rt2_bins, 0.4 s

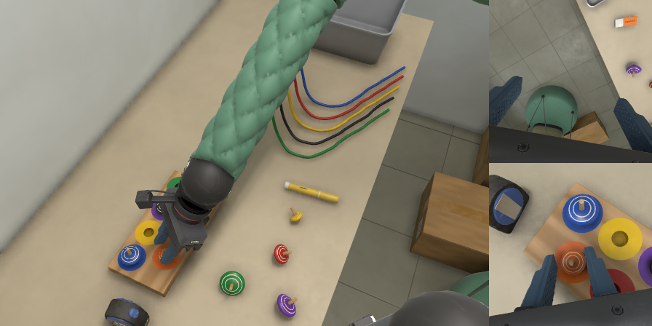R 946 -412 60, 50 0 -86, 0 -100 0, 33. L 780 -19 303, 0 0 -100, 0 -100 0, 110. Camera 941 -3 849, -22 -55 -81, -92 38 -1

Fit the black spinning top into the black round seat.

0 119 96 144 128 128 128 177 128 128 128 128 128 128 0
